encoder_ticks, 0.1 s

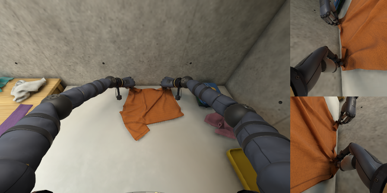R joints 61 24 -73 48 101 -29 -80, 742 -147 48, 49 -3 -87, 31 94 15, 0, tips 15 37 125, 21 52 126, 6 51 125, -13 47 122, -27 49 109. L joints 68 19 -92 44 121 -21 -84, 749 109 43, 50 3 -86, -31 94 -14, 0, tips 11 -49 122, 22 -49 125, 5 -53 128, -13 -47 121, -28 -49 109. Torso joints 719. Base. Head 0 49. Camera 128 0 648, 66 0 -75, 0 -100 0
2739,2323,1223,2595,3201,1715,1139,0,15,37,125,21,52,126,6,51,125,-13,47,122,-27,49,109,2823,2268,998,2545,3423,1806,1093,0,11,-49,122,22,-49,125,5,-53,128,-13,-47,121,-28,-49,109,719,0,0,2048,2048,2602

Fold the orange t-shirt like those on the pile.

2728,2297,1240,2554,3209,1723,1090,0,21,76,104,19,28,115,5,40,119,-13,47,122,-28,49,109,2810,2259,1014,2524,3422,1809,1067,0,19,-78,104,18,-28,115,5,-36,120,-13,-47,121,-28,-49,109,719,0,0,2048,2048,2602
